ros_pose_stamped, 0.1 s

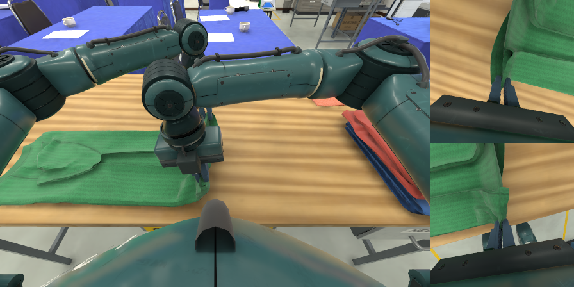R 307 28 901, 0 -16 -99, 1 -99 16, 5. L 513 25 900, -1 -13 -99, 0 99 -13, 8. Base. Head 0 48. Camera 108 0 1227, 67 0 -74, 0 -100 0
right_pose: {position: {x: 0.3074, y: 0.0282, z: 0.9013}, orientation: {x: 0.997, y: 0.006, z: -0.003, w: 0.078}}
right_gripper: {position: 0.0047}
left_pose: {position: {x: 0.5133, y: 0.0250, z: 0.8999}, orientation: {x: -0.001, y: -0.998, z: 0.067, w: 0.005}}
left_gripper: {position: 0.0075}
base: {forward: 0.0000, left: 0.0000, turn_left: 0.000}
head: {pan: 0.000, tilt: 0.839}

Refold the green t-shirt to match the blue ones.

right_pose: {position: {x: 0.3080, y: 0.0419, z: 0.9101}, orientation: {x: 0.996, y: 0.006, z: -0.003, w: 0.094}}
right_gripper: {position: 0.0023}
left_pose: {position: {x: 0.5133, y: 0.0382, z: 0.9090}, orientation: {x: -0.001, y: -0.996, z: 0.085, w: 0.005}}
left_gripper: {position: 0.0082}
base: {forward: -0.0001, left: 0.0002, turn_left: 0.000}
